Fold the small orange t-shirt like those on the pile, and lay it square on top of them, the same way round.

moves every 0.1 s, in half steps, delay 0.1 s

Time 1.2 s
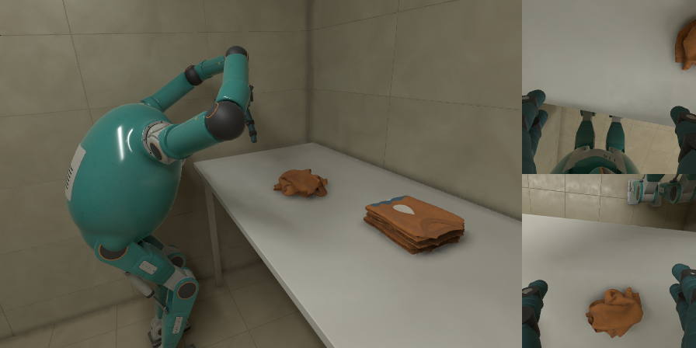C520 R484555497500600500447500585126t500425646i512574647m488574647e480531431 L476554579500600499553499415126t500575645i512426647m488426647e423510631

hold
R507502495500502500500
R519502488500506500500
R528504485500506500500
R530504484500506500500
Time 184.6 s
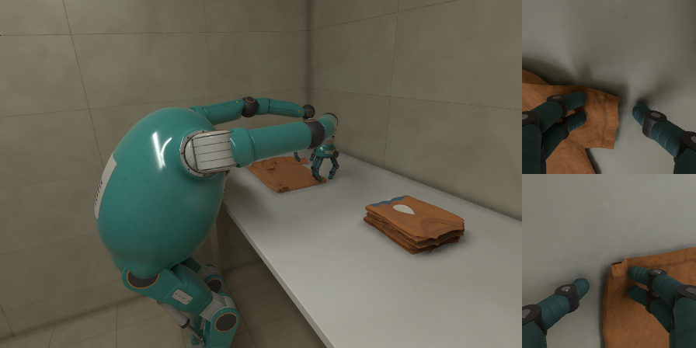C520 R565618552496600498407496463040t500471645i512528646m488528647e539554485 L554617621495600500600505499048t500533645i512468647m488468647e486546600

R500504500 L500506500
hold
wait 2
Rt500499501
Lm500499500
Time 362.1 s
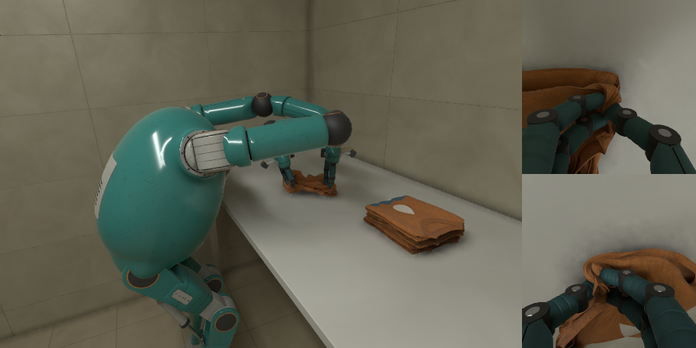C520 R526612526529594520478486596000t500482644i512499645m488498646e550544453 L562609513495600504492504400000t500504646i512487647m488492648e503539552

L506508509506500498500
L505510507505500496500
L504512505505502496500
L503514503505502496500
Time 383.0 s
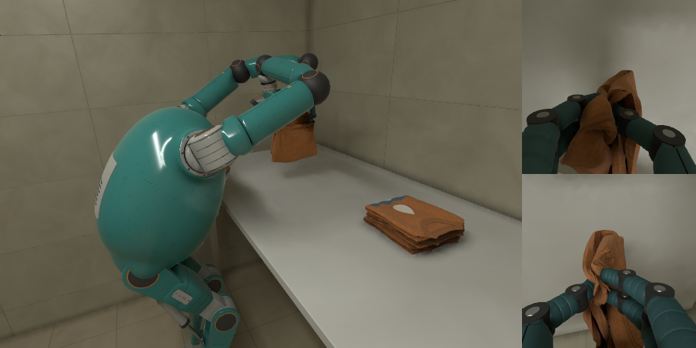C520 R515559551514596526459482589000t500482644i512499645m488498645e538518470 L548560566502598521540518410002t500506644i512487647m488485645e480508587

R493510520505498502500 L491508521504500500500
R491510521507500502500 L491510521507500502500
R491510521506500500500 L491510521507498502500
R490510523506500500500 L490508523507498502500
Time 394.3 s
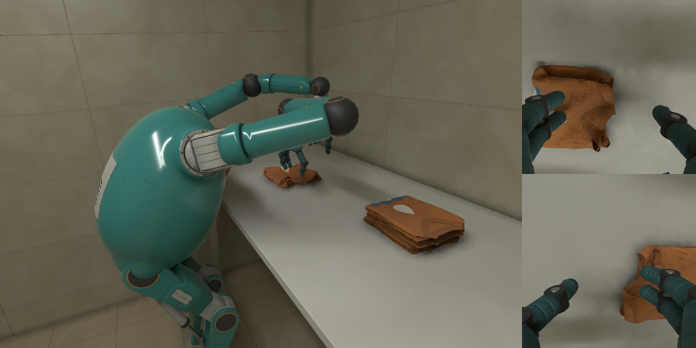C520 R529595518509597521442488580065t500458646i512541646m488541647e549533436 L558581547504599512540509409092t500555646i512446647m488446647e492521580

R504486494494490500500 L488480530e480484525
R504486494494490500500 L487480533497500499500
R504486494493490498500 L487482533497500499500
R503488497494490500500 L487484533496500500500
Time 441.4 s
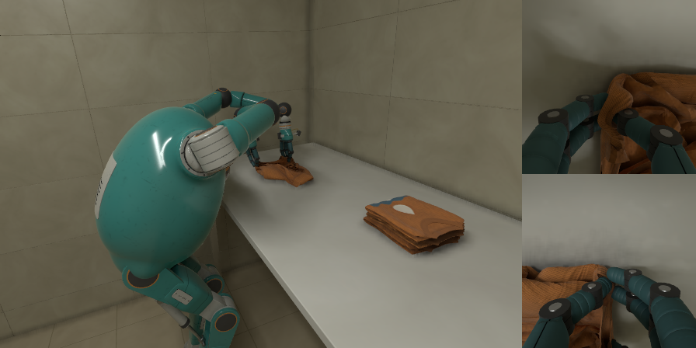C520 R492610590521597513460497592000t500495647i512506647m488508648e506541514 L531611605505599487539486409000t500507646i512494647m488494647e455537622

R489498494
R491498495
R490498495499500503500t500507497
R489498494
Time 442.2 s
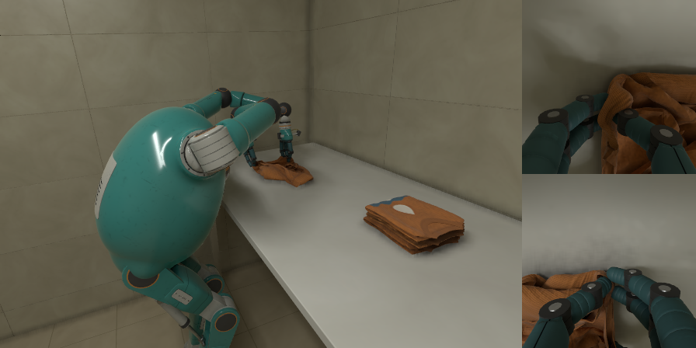C520 R488610587520597512460497592000t500495647i512506647m488508648e507540513 L530612605505599487539486409000t500507646i512494647m488494647e455537622

R486498492499498503500
R487498494
Rm500492497
hold
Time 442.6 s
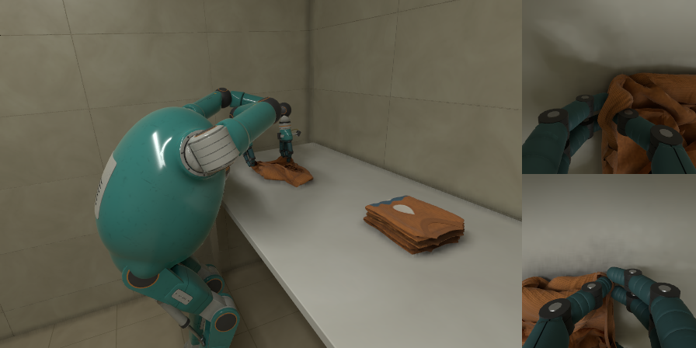C520 R487609586520597512460497592000t500495647i512506647m488509649e507539513 L530612605505599487539486409000t500507646i512494647m488494647e455537622

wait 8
Ri500496498
Rm500493497
Rt500506497
hold
Ri500497498
Ri500497499
Rt500506498m500494498
hold
hold
hold
R493500498
hold
hold
Rm500493497
R496494500t500506497i500495498
R496490500499500498500
R496488500
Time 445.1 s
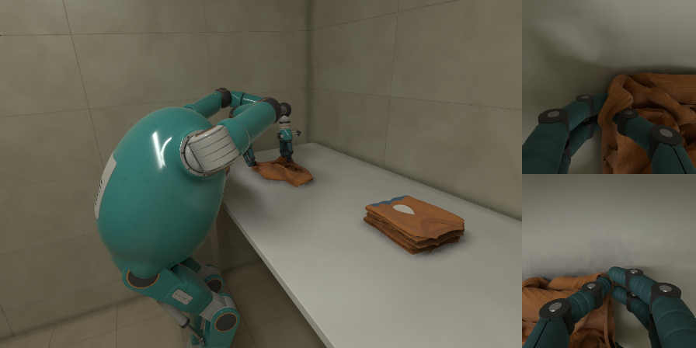C520 R487609586520597512460497591000t500495647i512507648m488509649e507539513 L530612605505599487539486409000t500507646i512494647m488494647e455537622

R496490500499500498500
R497488499
R497488499497500499500
R498488501
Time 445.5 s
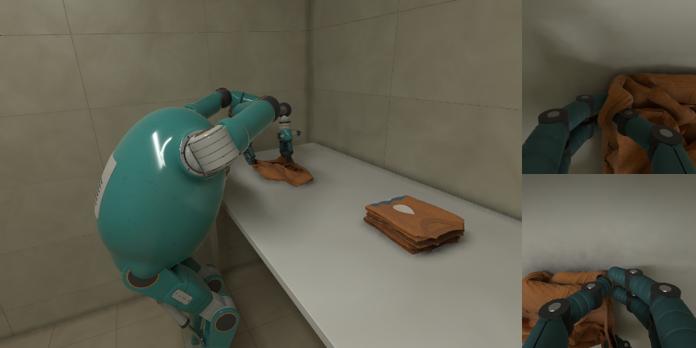C520 R487606586522597512460498592000t500495647i512507648m488509649e506537513 L530612605505599487539486409000t500507646i512494647m488494647e455537622

R498490501499500498500e496488500
R497490499e493484498
R497488499499500498500e494488500
R497488499499500498500
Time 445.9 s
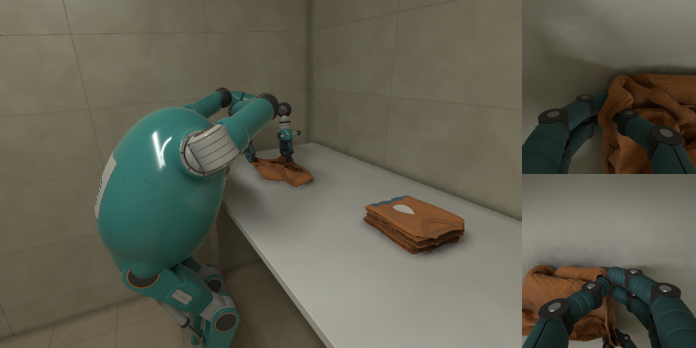C520 R488604586524597511460499592000t500495647i512507648m488509649e505535513 L530611605505599487539486409000t500507646i512494647m488494647e455537622

R497488499499500498500
R499488498499500498500
R499488498499500496500
R499488498
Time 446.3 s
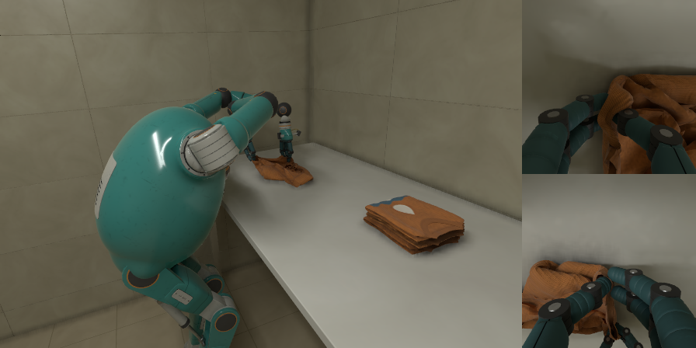C520 R489602586526596511461500592000t500495647i512507648m488509649e504534513 L530611605505599487539486409000t500507646i512494647m488495647e455537622

R497488499501498497500
R499486498500500496500
R499488498
R499488498499500498500
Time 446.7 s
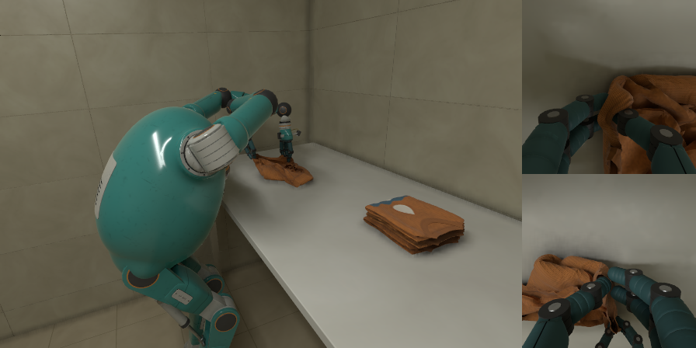C520 R489599586529595511461502592000t500495647i512507648m488509649e504532513 L531611605505599487539486409000t500507646i512494647m488495647e455537622

R499488498499498496500
R499486498500500496500
R499488496
R500488496499500498500
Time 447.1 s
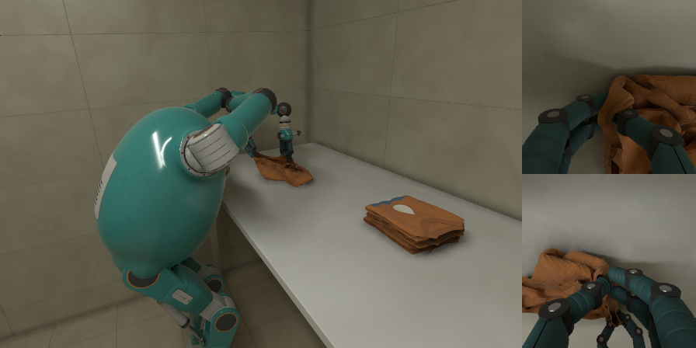C520 R490597586531594510461503592000t500495647i512507648m488508648e503531513 L531611605505599487539486409000t500507646i512494647m488495647e455537622

R501488497499500496500
R499488498
R499488496500500496500
R500486496
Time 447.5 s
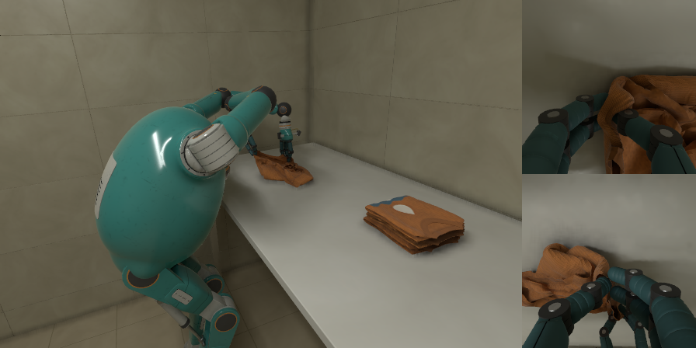C520 R491595585533594510461504592000t500495647i512507648m488508648e503529513 L531611605505599487539486409000t500507646i512494647m488495647e455537622

R500486496499500496500
R499490496
hold
Lm500520489
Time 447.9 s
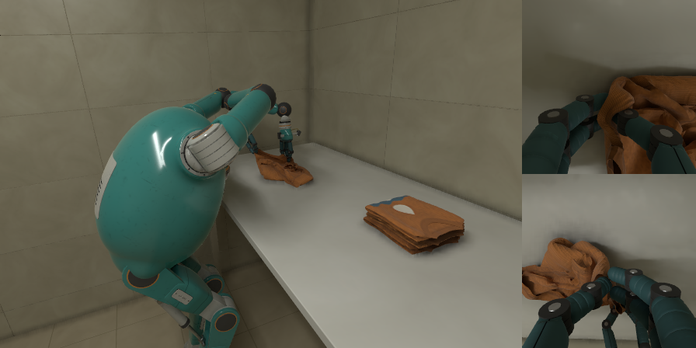C520 R492593585536593510461505592000t500495647i512507648m488508648e503528512 L531611605505599487539486409000t500507646i512494647m488495647e455537622

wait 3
R501500502t500512494i500491496m500490496
R504502505t500520489i500485493m500484492
R506504504499500503500t500528483i500478489m500477488
R506504504t500528482i500478488
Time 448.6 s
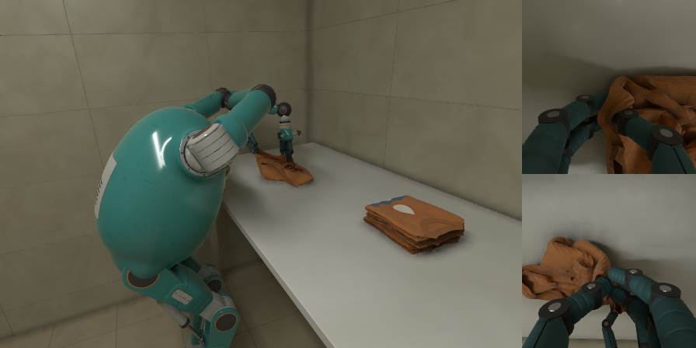C520 R492593585536593510462505592000t500496647i512507648m488506648e503528512 L531611605505599487539486409000t500507646i512494647m488495647e455537622

R507502506
R507502506501498502500t500526483
R509504505
R510504505499500503500
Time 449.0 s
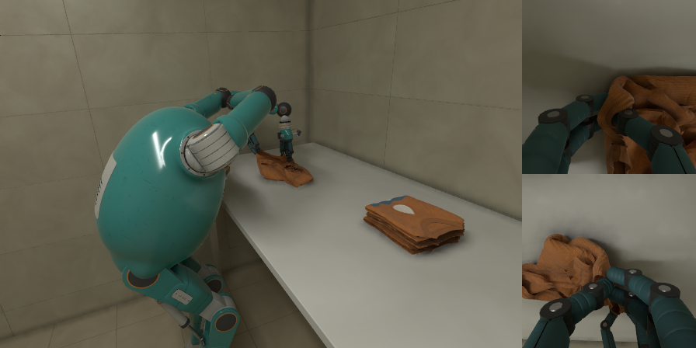C520 R494594586535593510461505592000t500497646i512506647m488505647e503530513 L531611605505599487539486409000t500507646i512494647m488495647e455537622

R509504505
R508504503
R505502502
hold
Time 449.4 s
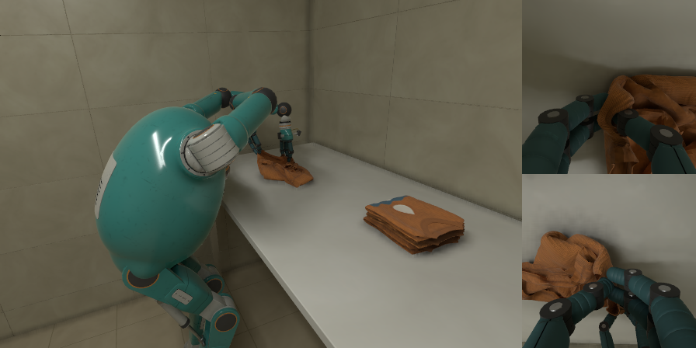C520 R496595587534594509461505592000t500497646i512506647m488505647e503531513 L531611605505599487539486409000t500506646i512494647m488495647e455537622

hold
R500492496 L500490496502500499500
R501482491 L500480494503500497500
R501478487e508478488 L501472491503500497500
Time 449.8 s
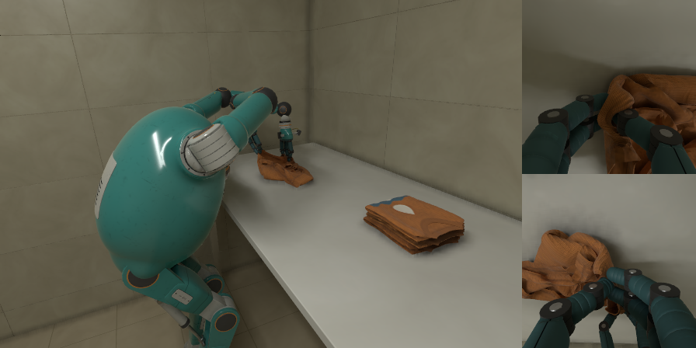C520 R496594587534594509461505592000t500497646i512506647m488505647e504531513 L531610604506599488539487409000t500506646i512494647m488495647e455537622

R501478487 L501470491503500497500
R503474486 L500470489505500496500
R502472484499500503500 L502468489504498494500
R502472484 L503464486504498494500
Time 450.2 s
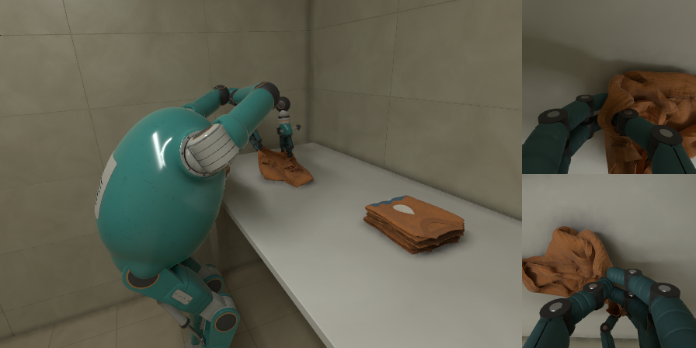C520 R497588584534594509461505592000t500497646i512506647m488505647e506526510 L531604602509599491539488409000t500506646i512494647m488495647e453534622

R502470484500500500500 L503462486505500496500
R503468481501500497500 L501462487505500496500
R503468480501500497500 L501462487505500496500
R503466481501500497500 L502458484504500494500
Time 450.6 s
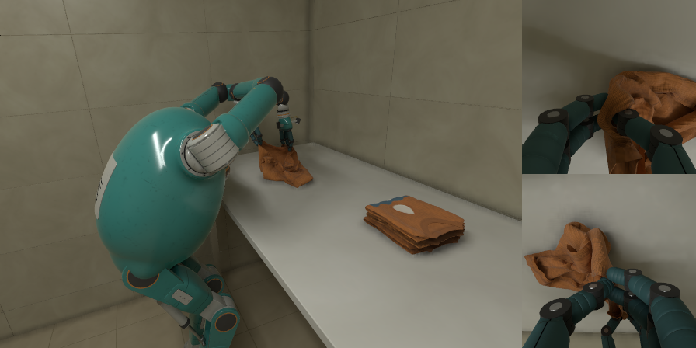C520 R497582580534594510461505592000t500497646i512506647m488505647e509522507 L531595600513599495539490409000t500506646i512494647m488495647e452531622

R503464481501500497500 L503458481504500494500
R503462480501500497500e506468478 L503458481504498494500
R504462477501500497500 L505458479504500494500
R504462477502500495500 L504454477504500494500
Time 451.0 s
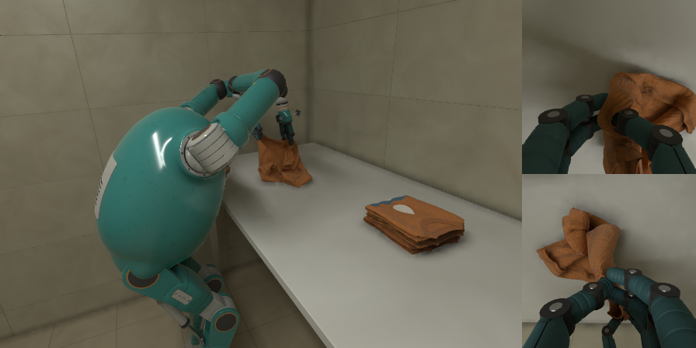C520 R498574575536593511461504592000t500497646i512506647m488505647e511517503 L532586596518598498539491409000t500506646i512494647m488495647e451527621

R505462479 L504454477504500494500
R505460479501500497500 L506454476504500494500e504472488
R504460477501500497500 L508454476505500496500e506474487
R505458474503500497500 L507452474504500494500e508480488
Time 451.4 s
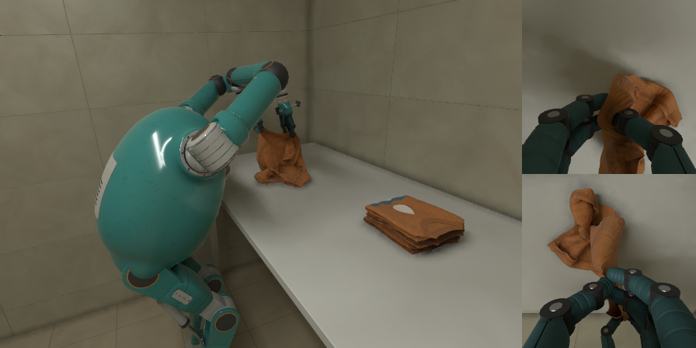C520 R499565571538592512461504592000t500497646i512506647m488505647e512511498 L533576591522598501539493408000t500506646i512494647m488495647e451522619

R505458474503500497500 L507454474504498494500e506482489
R506456476502500495500 L507452474504498494500e508478486
R506460476 L506452472504500494500
R506458476501500497500 L506452472504500494500
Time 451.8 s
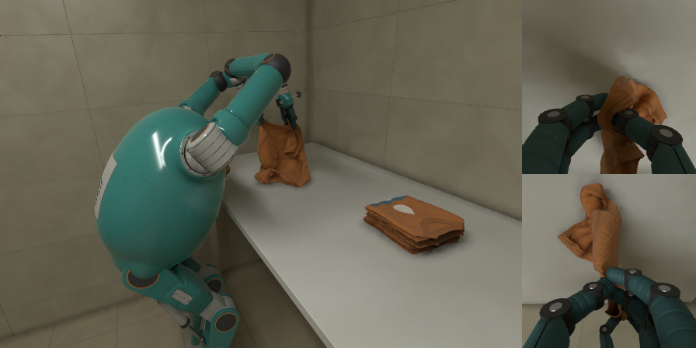C520 R501556565541590514461503592000t500497646i512506647m488505647e514505493 L535565585526596505539494408000t500506646i512494647m488495647e453518616

R505458474503500497500 L506454472504500494500
R507458474504500494500 L508452471505500491500
R507458474e501472470 L509452473506498493500
R506456476503500497500 L508450471506500493500
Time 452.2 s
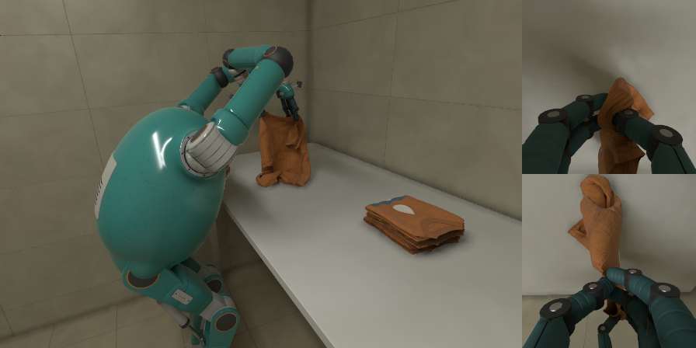C520 R502547560543589516461502592000t500497646i512506647m488505647e515501487 L536555579531595508539495408000t500506646i512494647m488495647e455513613

R506458476504498494500 L506450472506500493500
R505460474 L506454472506500493500
R507458474503500497500 L507454474506498493500
R507460474503500497500 L509454473505498491500
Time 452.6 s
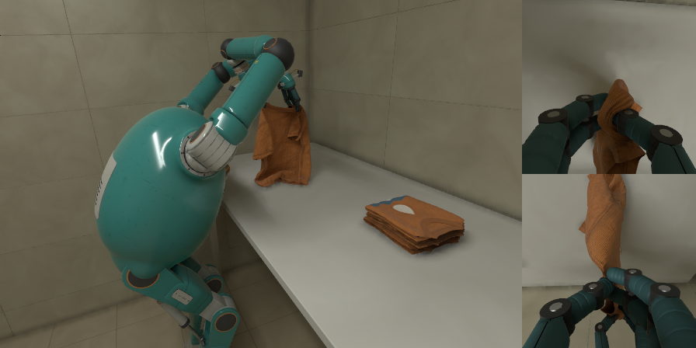C520 R503538554546587519460501592000t500497646i512506647m488505647e515496481 L538544572535593512539497408000t500506646i512494647m488495647e458508608

R507462474502500495500 L508454471505500491500
R508462476502500495500 L508456471506500493500e509474473
R508464476503500497500 L508458471504500494500e508472471
R509466473503500497500 L508460471504500494500
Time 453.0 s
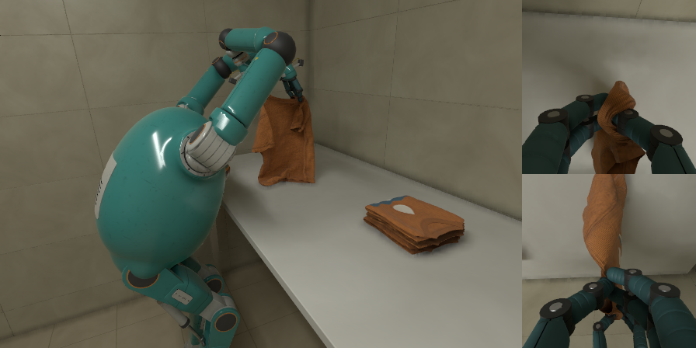C520 R505529549549585521460501592000t500497646i512506647m488505647e516492475 L540534566540590516540499408000t500506646i512494647m488495647e460503603

R509468473502500495500 L508462471506500493500
R509468475502500495500 L509464473504498494500
R508470476 L508464471502500495500
R508472476501500497500e497486471 L508468471504500494500
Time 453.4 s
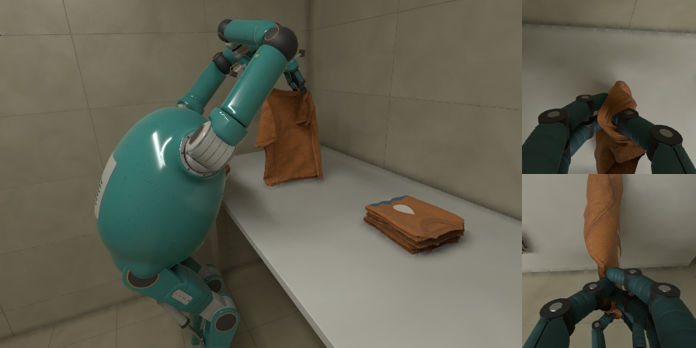C520 R507522543551583523460500592000t500497646i512506647m488504647e516489469 L542526560544588519540500408000t500506646i512494647m488495647e462499597

R509472475502500495500 L509468473503500492500
R507474474 L511470472502500493500
R508476476501500497500 L509472475502500495500
R508478477501500497500 L509474475502500495500
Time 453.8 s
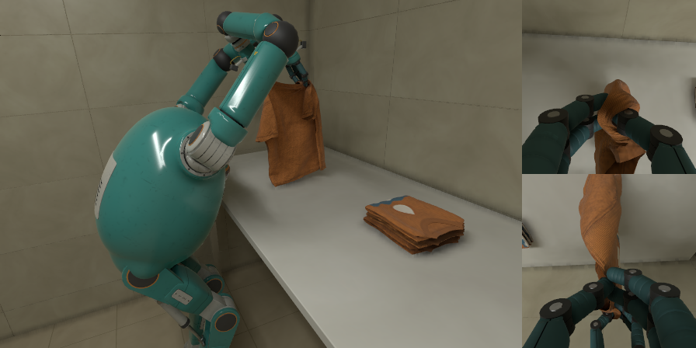C520 R509516538553581524460500592000t500497646i512506647m488504647e516487463 L544519554548585521540500408000t500506646i512494647m488495647e464495591

R508478477500500496500 L509476475502500495500
R507480480 L508478476502500495500
R507482480501502497500 L506478478
R506484483501502497500 L507480480500500496500
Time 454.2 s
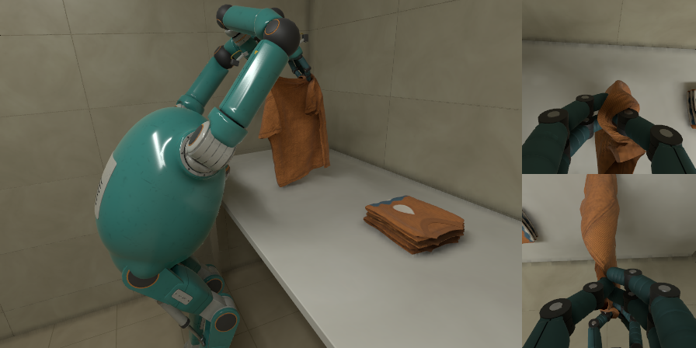C520 R511512533555580524460500592000t500497646i512506647m488504647e516486459 L545514549551583522540500408000t500506646i512494647m488495647e466493586

R505486485501500497500 L508486482
R503492492 L505492490501500497500
R501498497
R500500500
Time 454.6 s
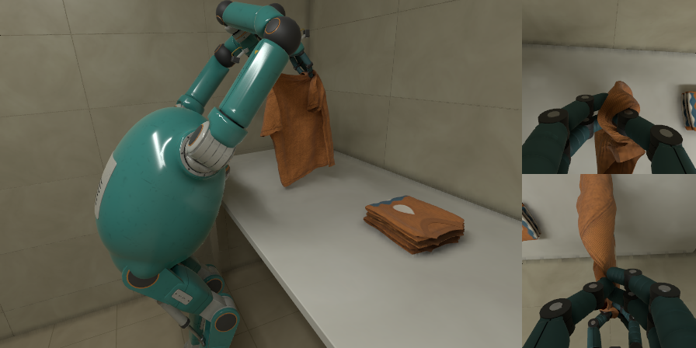C520 R511509530556579524460500592000t500497646i512506647m488504647e517485456 L547511546552582523540500408000t500506646i512494647m488495647e468491582

hold
hold
hold
hold
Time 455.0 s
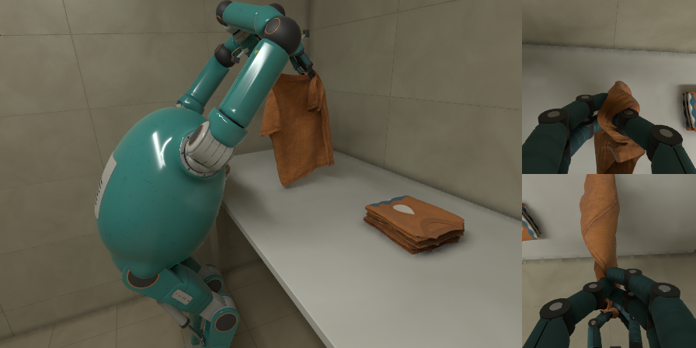C520 R512509530556579524460500592000t500497646i512506647m488504647e517485456 L547511546553582523540500408000t500506646i512494647m488495647e467491582

hold
hold
hold
hold
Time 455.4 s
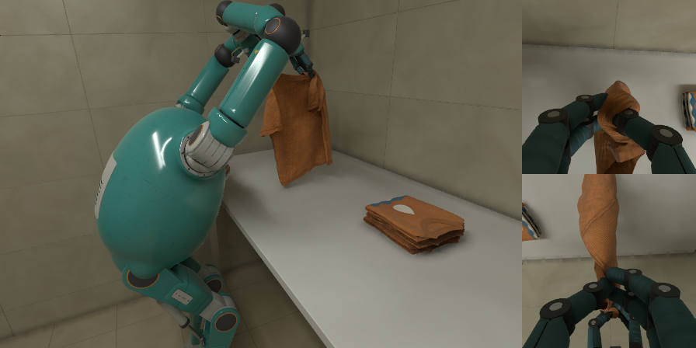C520 R512509530556579524460500592000t500497646i512506647m488504647e517485456 L547511546553582523540500408000t500506646i512494647m488495647e467491582

hold
hold
hold
hold
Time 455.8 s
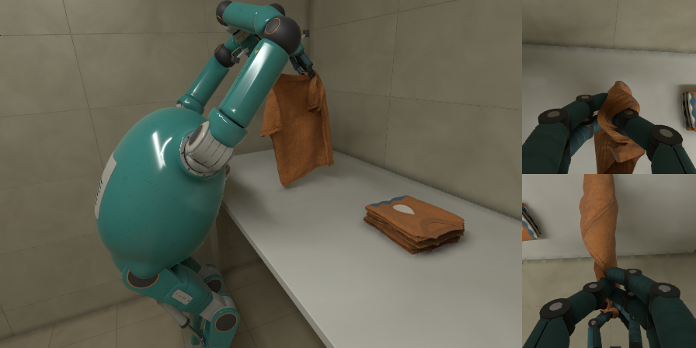C520 R512509530556579524460500592000t500497646i512506647m488504647e517485456 L547511546553582523540500408000t500506646i512494647m488495647e467491582

hold
hold
hold
hold
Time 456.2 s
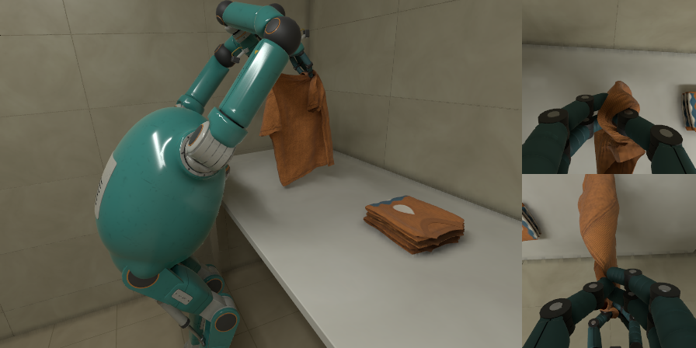C520 R511509530556579524460500592000t500497646i512506647m488504647e517485456 L547511546553582523540500408000t500506646i512494647m488495647e467491582

hold
hold
hold
hold
hold
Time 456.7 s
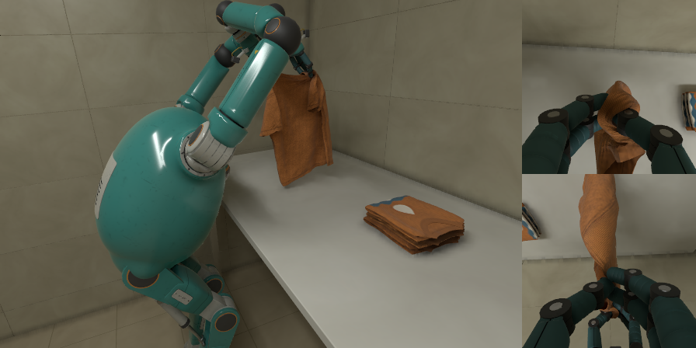C520 R511509530556579524460500592000t500497646i512506647m488504647e517485456 L547511546553582523540500408000t500506646i512494647m488495647e467491582

hold
hold
hold
hold
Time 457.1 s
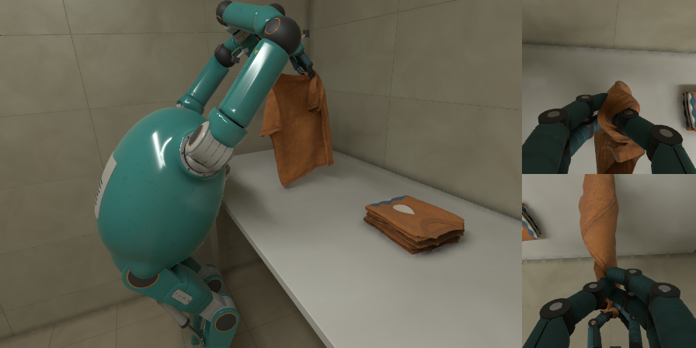C520 R511509530556579524460500592000t500497646i512506647m488504647e517485456 L547511546553582523540500408000t500506646i512494647m488495647e467491582

hold
R502498493 L503500492
R505498485 L507500484
R506498478 L508500477
R508498476 L509502475
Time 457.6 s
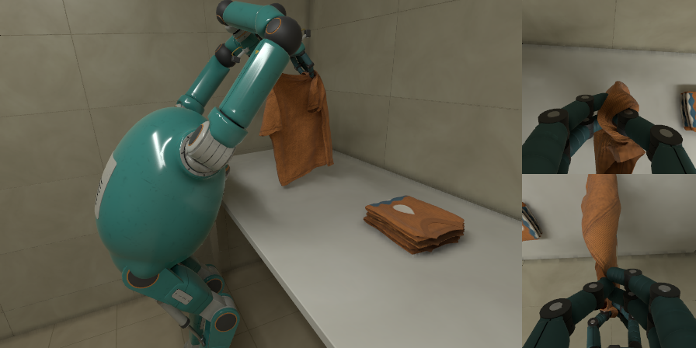C520 R512509528556579524460500592000t500497646i512506647m488504647e517486455 L548511544552582523540500408000t500506646i512494647m488495647e468491581

R508498476501500497500 L509502473
R509498473 L511502472e507494474
R508498471 L512502470
R509498468e505500468 L513502467
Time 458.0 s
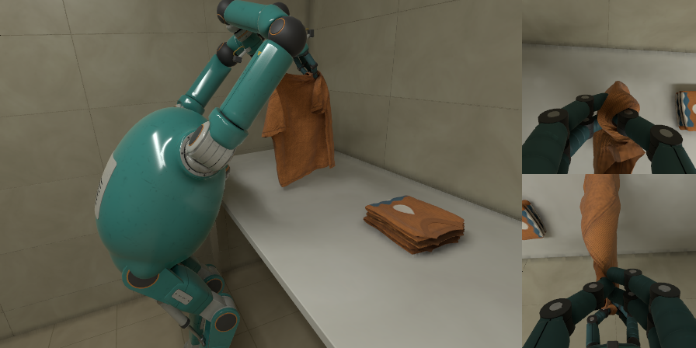C520 R514509523557578525460500592000t500497646i512506647m488504647e519486450 L550512538553582523540500408000t500506646i512494647m488495647e471490576

R508498467 L513504467
R508498467 L512504465
R510500466499500498500 L514504464502500499500
R512500465 L513502463
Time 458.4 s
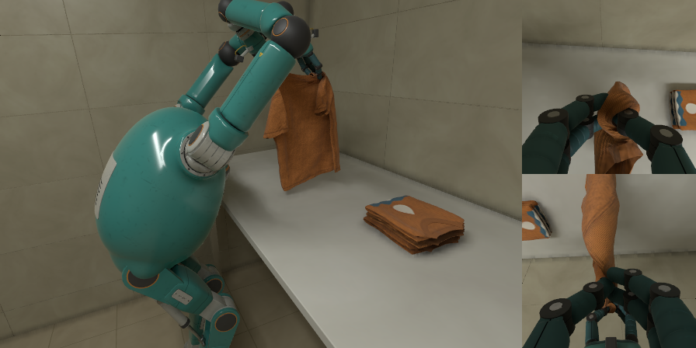C520 R516508516557578525460500592000t500497646i512506647m488504647e521487443 L552513530552582523540500408000t500506646i512494647m488495647e474490569

R511500463 L513502463
R510498464501500497500 L515502462
R510498466 L513502463499500498500
R510500466501502497500 L513502463
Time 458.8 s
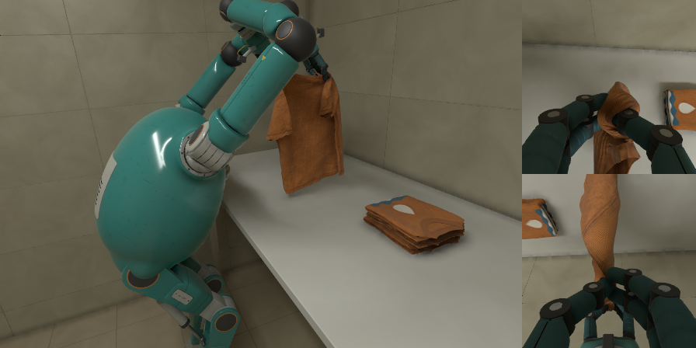C520 R518508508558577526460500592000t500497646i512506647m488504647e523489435 L556513522552582523540500408000t500506646i512494647m488495647e477491561

R510500466 L514502464501500497500
R510500466501500497500 L514502464
R510500466e500510461 L512502465
R509500468501500497500e498508462 L510504466
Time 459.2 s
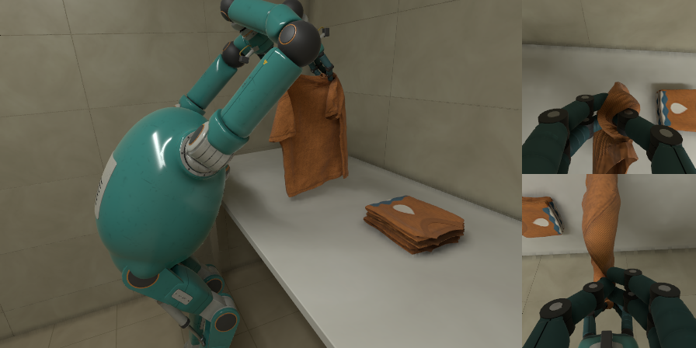C520 R521508500560576526460500592000t500497646i512506647m488504647e524491428 L558514514553581523540500408000t500506646i512494647m488495647e479491553

R508500471 L511502468
R509502473 L510502470
R509502475499500498500 L509502473501500497500
R508500476 L509502475
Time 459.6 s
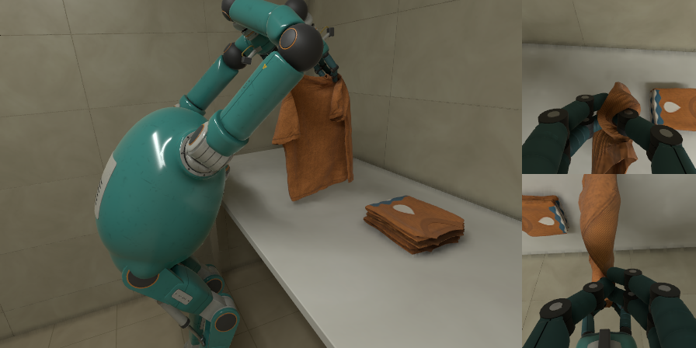C520 R523509494560575526460500592000t500497646i512506647m488504647e524493421 L560514507553581523540500408000t500506646i512494647m488495647e481493545

R505500479501500497500 L508502477
R504500483 L506500483
R503500490 L505500490
R501500497
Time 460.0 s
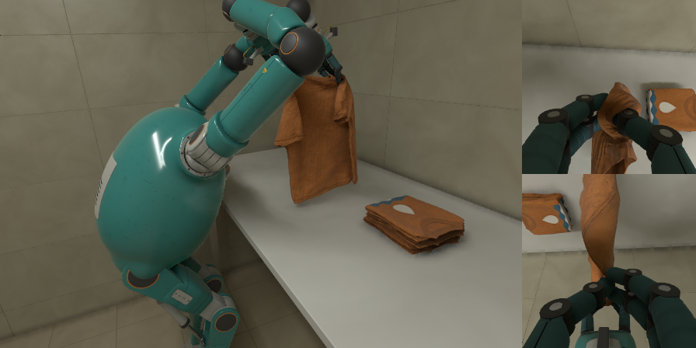C520 R524509490561574527460500592000t500497646i512506647m488504647e524496416 L562515502554581524540500408000t500506646i512494647m488495647e482494539

hold
hold
hold
hold
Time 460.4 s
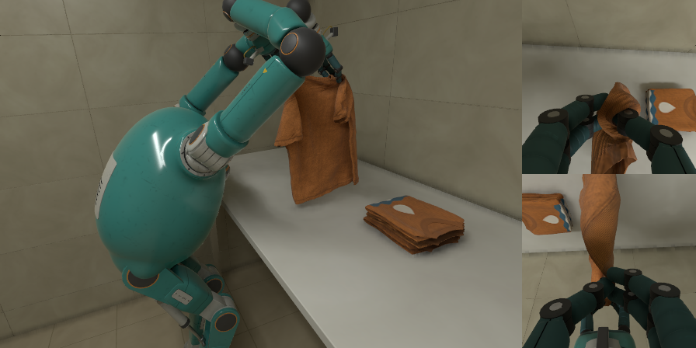C520 R524509490561574527460500592000t500497646i512506647m488504647e524496416 L562515502554581524540500408000t500506646i512494647m488495647e482495538

hold
R500504504 L501506504
R501510508499500503500 L503512507499500503500
R503516512 L504514511
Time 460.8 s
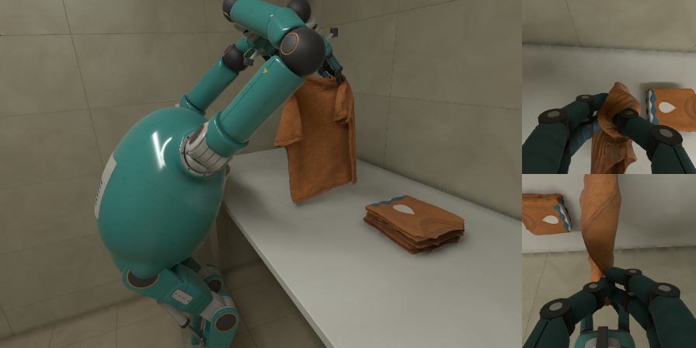C520 R524509490561574527460500592000t500497646i512506647m488504647e524496416 L562516503554581524540500408000t500506646i512494647m488495647e482495539

R503516512499500503500 L504516511499500503500
R503516512499500503500 L503518512497500503500
R503518514500500504500 L503518514497500503500
R503520518498500505500 L504520516499500503500
